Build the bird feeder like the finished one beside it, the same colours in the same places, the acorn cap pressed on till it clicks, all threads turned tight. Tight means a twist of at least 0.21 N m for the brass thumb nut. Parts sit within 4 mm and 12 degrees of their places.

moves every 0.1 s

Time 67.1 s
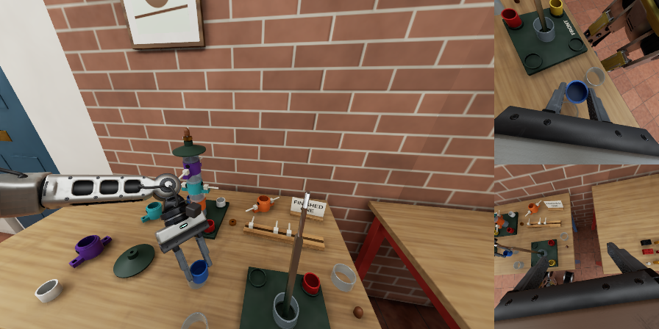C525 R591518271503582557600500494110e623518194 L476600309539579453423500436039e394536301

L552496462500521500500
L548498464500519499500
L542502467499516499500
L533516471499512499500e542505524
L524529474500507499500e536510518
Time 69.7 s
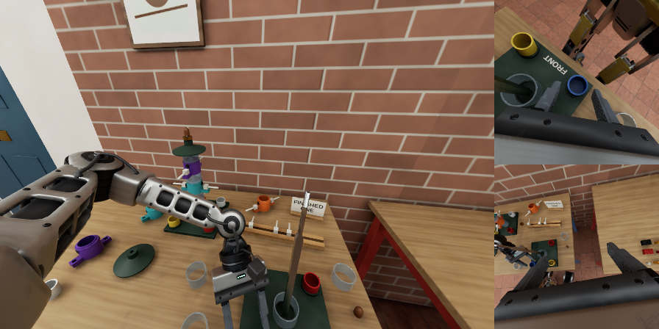C525 R591518271503582557600500494110e623518194 L502611289519579442405500468060e425540322

L507478536503503501500
L517487544505506502500e524490508
L526495549508508502500e540490511
L532499553510509502500
L534501555512511503476
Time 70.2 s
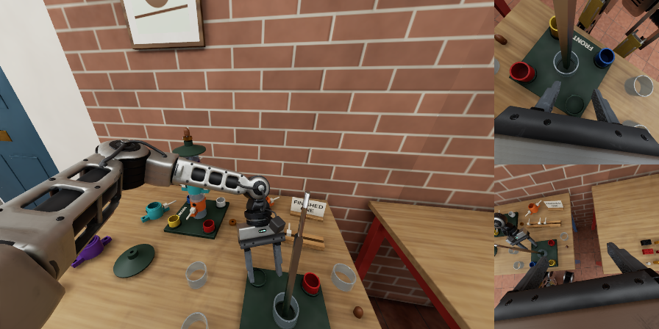C525 R591518271503582557600500494110e623518194 L512606312511586450402500479060e439535326

L535502556514512502500
L535502556516513501500
L535502557517514501500
L534501556520516500500e554498491
L531500555523519498500e547496489
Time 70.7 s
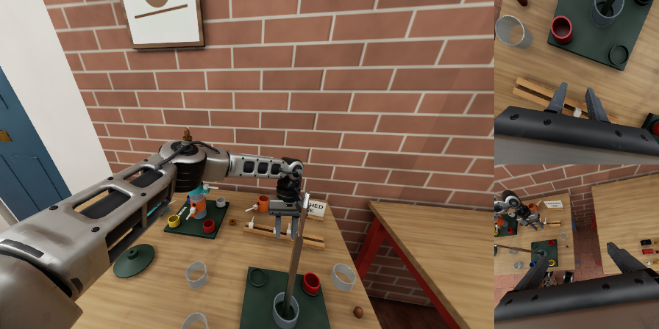C525 R591518271503582557600500494110e623518194 L532606345499598479400501508036e468535324

L524499546522518497500
L514500530517514498500
L506500516510509498500
L502501507505504499500
L500501502
